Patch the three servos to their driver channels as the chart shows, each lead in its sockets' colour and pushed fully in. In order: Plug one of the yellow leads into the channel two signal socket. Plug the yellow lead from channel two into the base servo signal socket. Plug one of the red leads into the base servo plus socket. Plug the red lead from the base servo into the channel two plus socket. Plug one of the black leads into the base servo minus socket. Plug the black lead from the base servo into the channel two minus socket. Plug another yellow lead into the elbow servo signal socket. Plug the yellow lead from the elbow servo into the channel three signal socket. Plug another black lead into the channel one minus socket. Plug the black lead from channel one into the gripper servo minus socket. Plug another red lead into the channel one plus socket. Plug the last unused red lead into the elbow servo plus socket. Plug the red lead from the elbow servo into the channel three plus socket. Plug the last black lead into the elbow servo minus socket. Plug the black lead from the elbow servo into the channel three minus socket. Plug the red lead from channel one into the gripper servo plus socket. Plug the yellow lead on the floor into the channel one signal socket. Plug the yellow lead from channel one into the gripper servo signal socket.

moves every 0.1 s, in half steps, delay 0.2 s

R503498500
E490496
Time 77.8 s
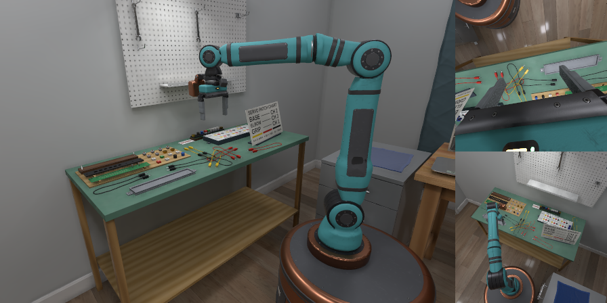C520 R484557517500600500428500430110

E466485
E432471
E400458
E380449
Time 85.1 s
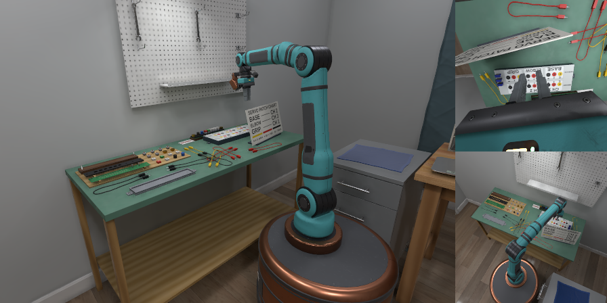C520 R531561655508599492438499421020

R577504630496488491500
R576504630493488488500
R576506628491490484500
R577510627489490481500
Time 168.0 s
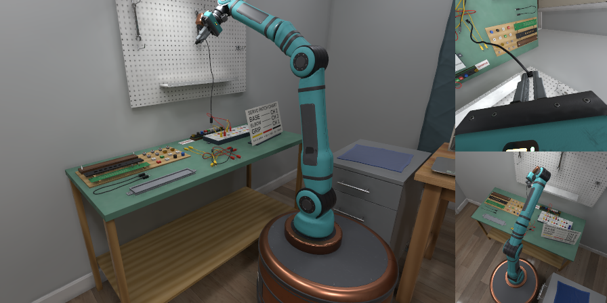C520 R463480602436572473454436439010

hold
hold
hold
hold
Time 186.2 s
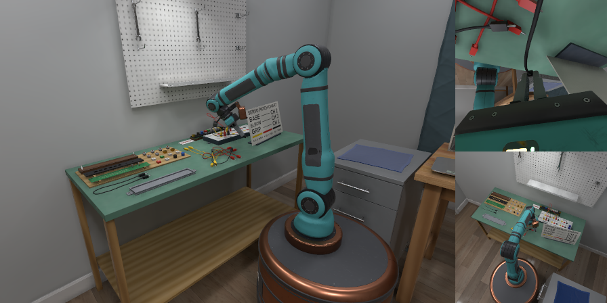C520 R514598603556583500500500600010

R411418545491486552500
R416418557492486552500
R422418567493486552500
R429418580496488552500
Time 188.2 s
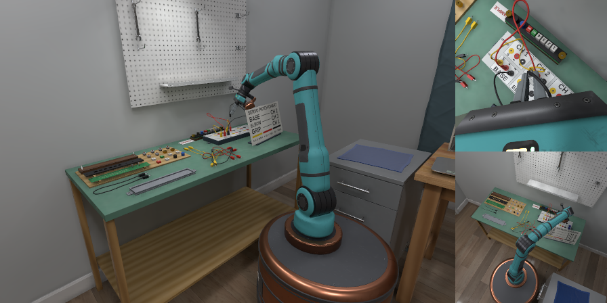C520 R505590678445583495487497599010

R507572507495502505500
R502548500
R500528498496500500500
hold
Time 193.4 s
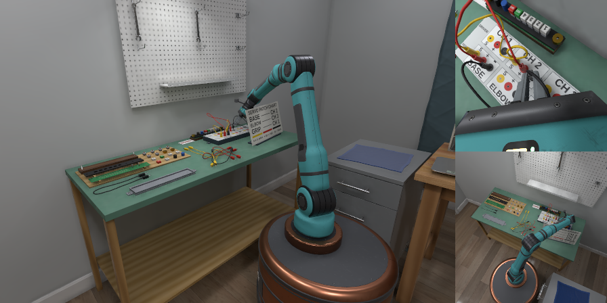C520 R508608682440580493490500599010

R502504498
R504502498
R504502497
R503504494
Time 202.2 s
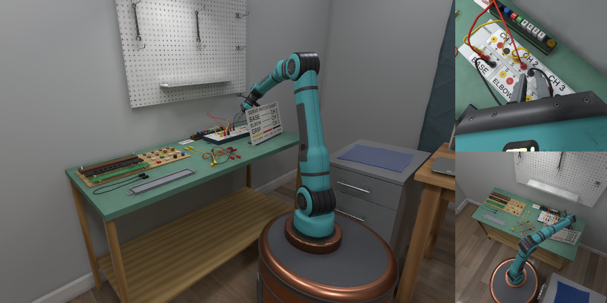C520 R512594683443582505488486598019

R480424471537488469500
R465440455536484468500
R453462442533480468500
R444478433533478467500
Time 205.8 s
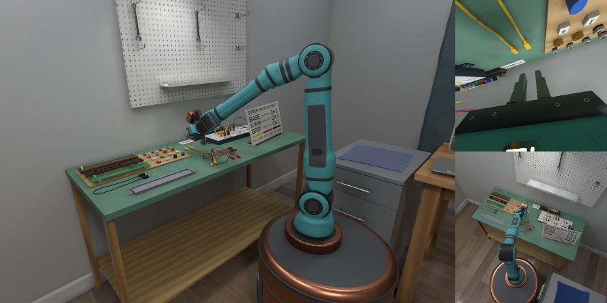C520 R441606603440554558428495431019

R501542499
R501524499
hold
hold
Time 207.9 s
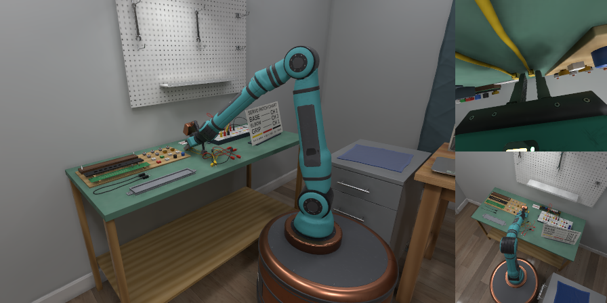C520 R438621607439558554434500425019

hold
R501498501500500500481
hold
hold
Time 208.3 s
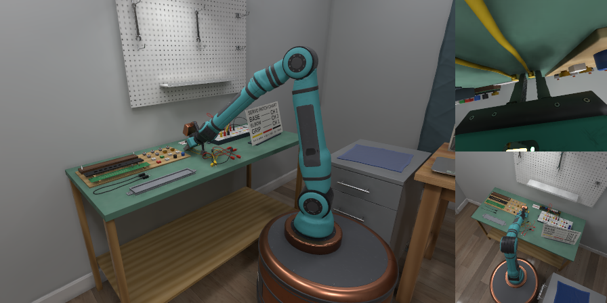C520 R437621607439558554433500425013

hold
hold
R501496499
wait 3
R504478493503500503504
R508456482504498507500
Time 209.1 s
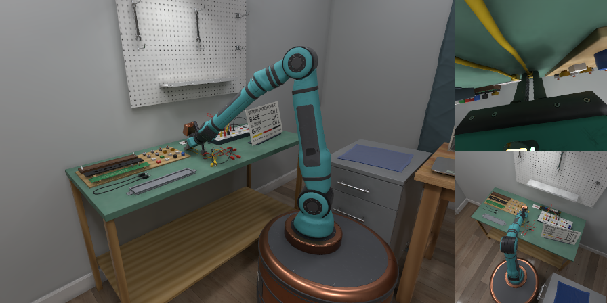C520 R437621607439558554433500425010

R514430462505496509500
R522412444505494512500
R527402426507492513500
R533396411506490516500
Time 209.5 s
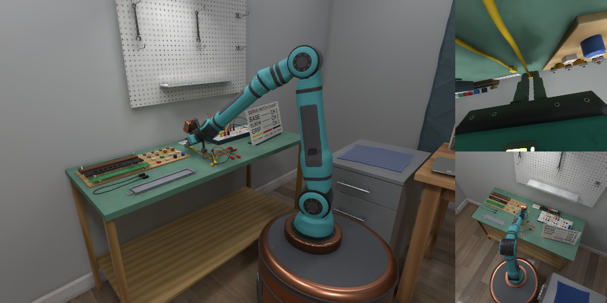C520 R439613602436554555435499424010

R536398402505492517500
R542400395503494519500
R549410391500498518500
R555418387498498517500
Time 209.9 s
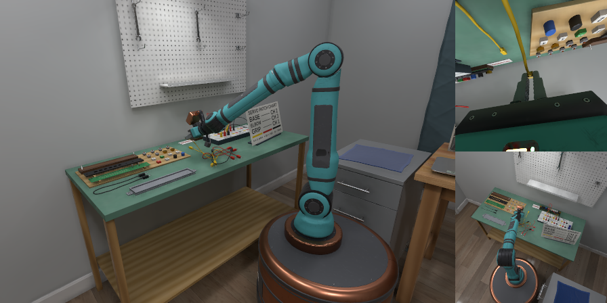C520 R444597587429546553438496422010

R562432384496498517500
R570442383494498515500
R577456383494498515500
R583462384493498513500
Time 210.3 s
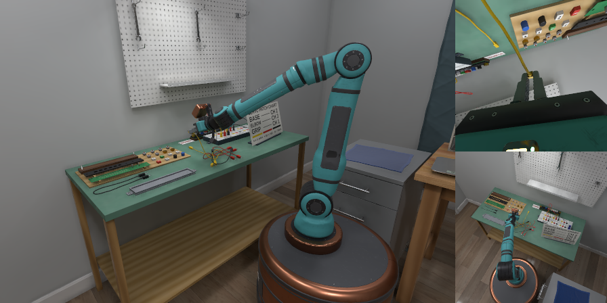C520 R453585569425540552439489421010

R585466385490498513500
R588460389490498513500
R585442401488500517500
R582420417489502522500
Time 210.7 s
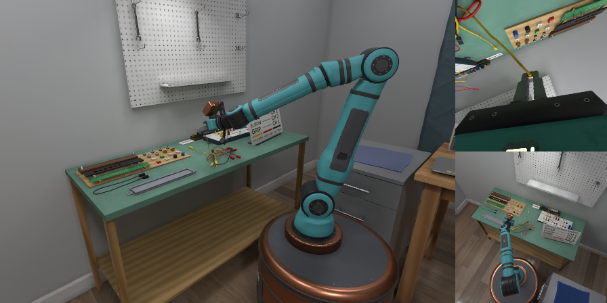C520 R467579551422536550441481422010

R571394439487506526500
R560376460485508527500
R547364483484512525500
R536356499483514524500
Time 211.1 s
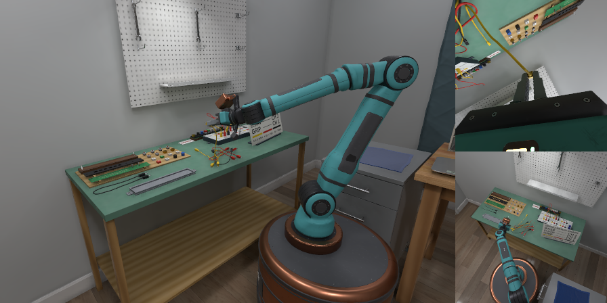C520 R478565540419529550442468425010

R527354511481516521500
R523352517480516520500
R521354521479514519500
R520354522480514519500
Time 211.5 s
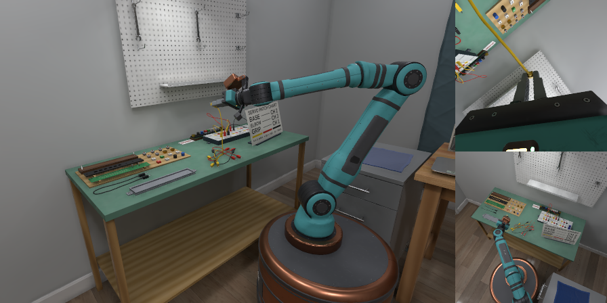C520 R484542541419525554441454434010

R520354523479514518500
R519354524479514516500
R521356528478514515500
R525358535478514515500
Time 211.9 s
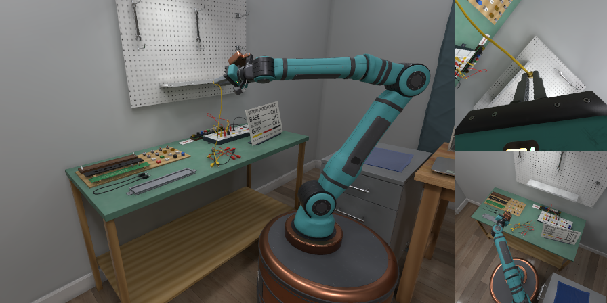C520 R487519544421524557442441444010

R531366550477518515500
R537382560478522511500
R530418550484518508500
hold
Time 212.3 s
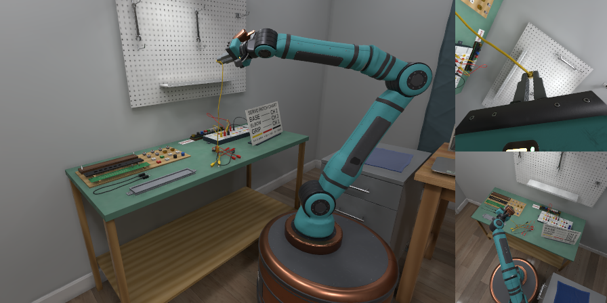C520 R491497552425526561442430458010

hold
hold
hold
hold
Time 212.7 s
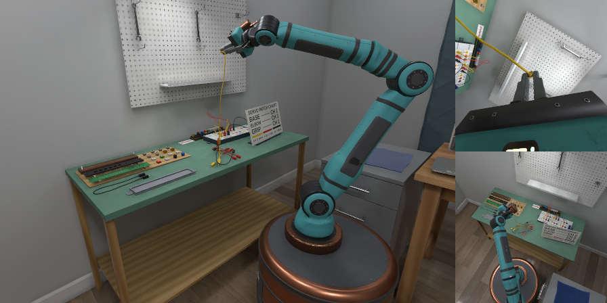C520 R493492556427527563442427464010

hold
hold
R499500497
hold
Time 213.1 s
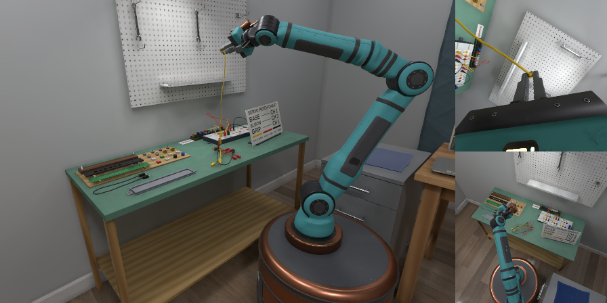C520 R493492556427527563442427464010

hold
hold
hold
hold
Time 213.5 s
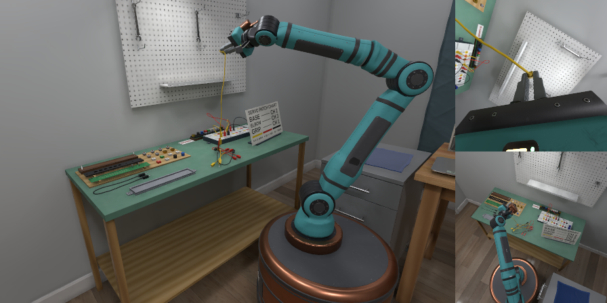C520 R493492555427527563442427464010

R510482499500500500490
R526468499
R557464501
R589472503496502500500
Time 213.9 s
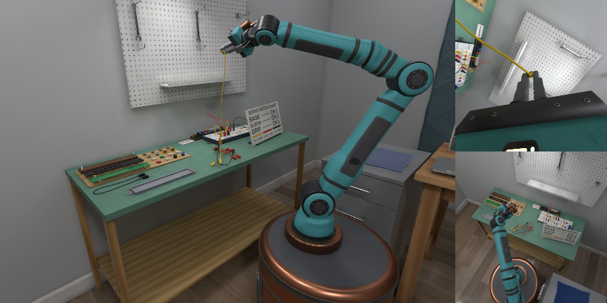C520 R495490556427527563442427464010

R609484512486506501500
R618492523475512504500
R602498534470514505500
R581500543471514501500
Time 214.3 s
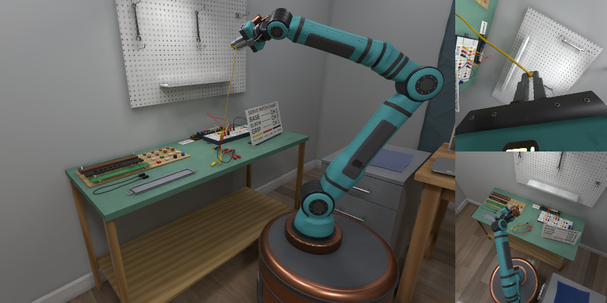C520 R510487558429530563441425470010

R562500549474512500500
R547500556475512500500
R535502561475512500500
R527506567475512501500
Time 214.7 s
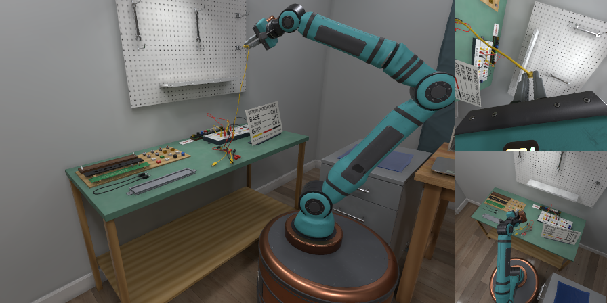C520 R522487565432539562441421486010

R516516581472514500500
R504528595470514499500
R496528584474512499500
R495518556
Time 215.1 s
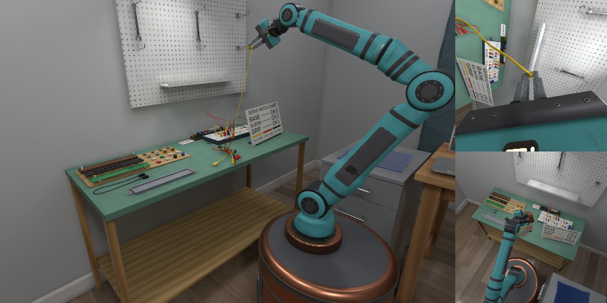C520 R525489577436548560441420502010

hold
R503500508498502500500
hold
hold
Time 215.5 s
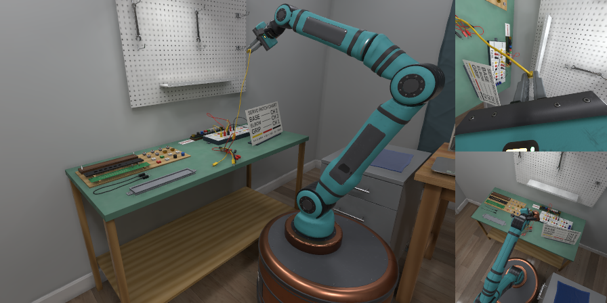C520 R524492584438553558441420509010

hold
hold
hold
hold
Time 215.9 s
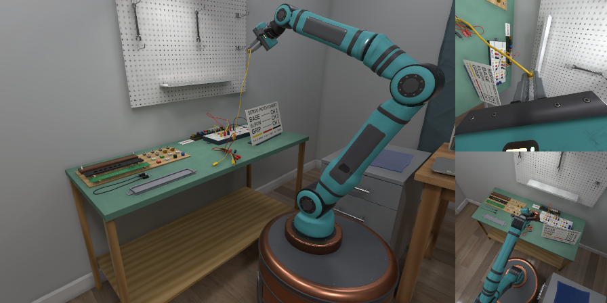C520 R525492584438553558441420509010

hold
hold
hold
hold
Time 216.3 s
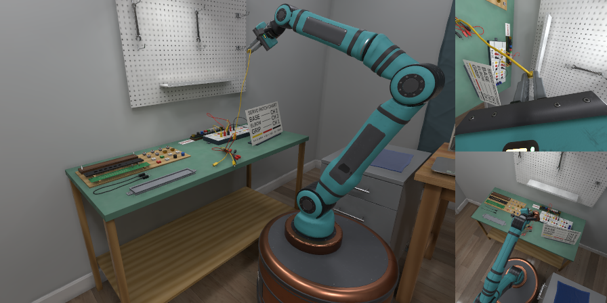C520 R525492584438553558441420509010

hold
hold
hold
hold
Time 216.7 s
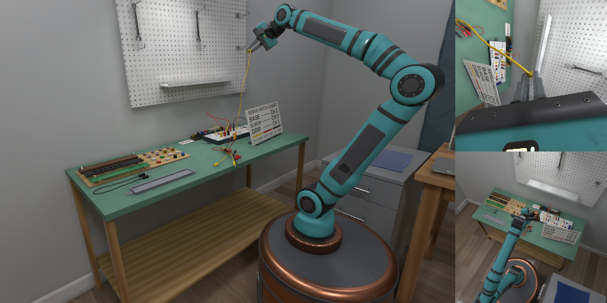C520 R525492584438553558441420509010

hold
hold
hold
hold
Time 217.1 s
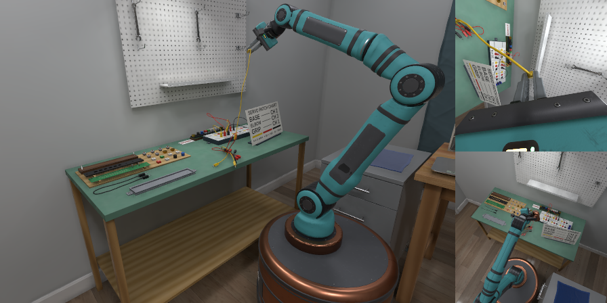C520 R525492584438553558441420509010

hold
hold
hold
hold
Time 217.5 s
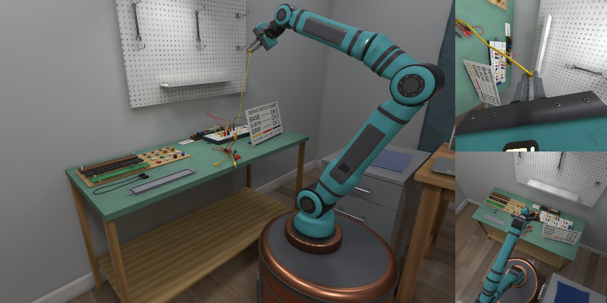C520 R525492584438553558441420509010

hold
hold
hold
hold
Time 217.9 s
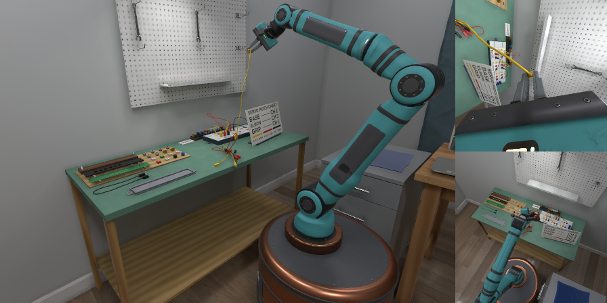C520 R525492584438553558441420509010

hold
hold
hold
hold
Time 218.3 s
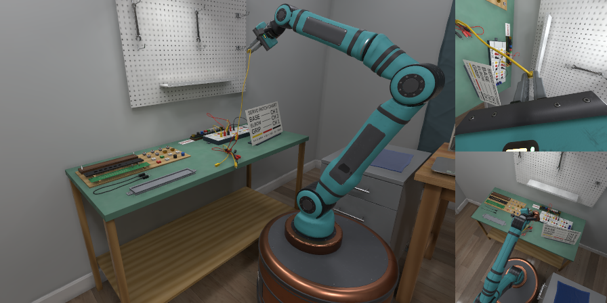C520 R525492584438553558441420509010

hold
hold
R503512504494504499500
R508530511487506496500
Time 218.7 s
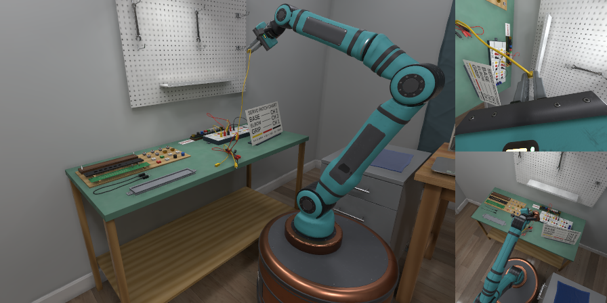C520 R525492584438553558441420509010

R514552520477510494500
R521570528470512493500
R522578533467514493500
R523578536468516492500
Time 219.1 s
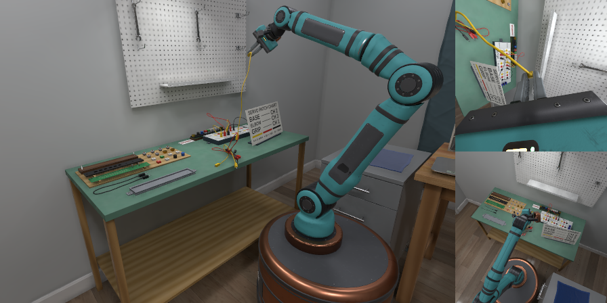C520 R526499586442560555440423520010

R520566533471514493500
R515550526477512494500
R512532516484508495500
R508516509491504496500
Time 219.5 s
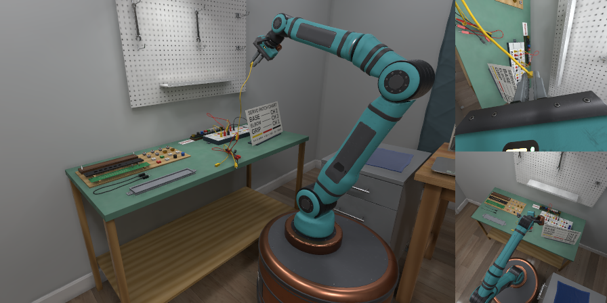C520 R529510592448570549439430537010

hold
R501502502
hold
hold
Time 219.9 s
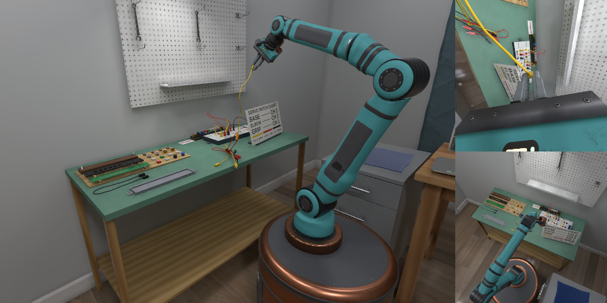C520 R530512593450573547439432541010

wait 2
R487488502498500501504
R469478504496502501500
R437480511484504498500
R411488515473508497500
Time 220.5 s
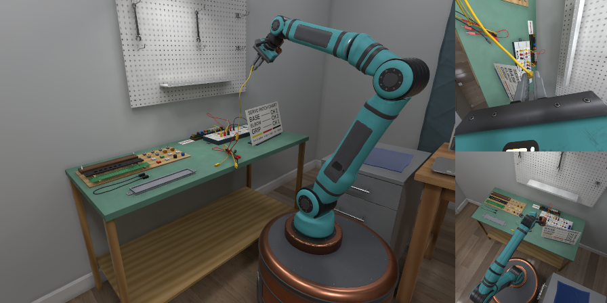C520 R529512593450573546439432541010

R385504518464510491500
R372512521459512486500
R363520521459514482500
R362526523460514480500
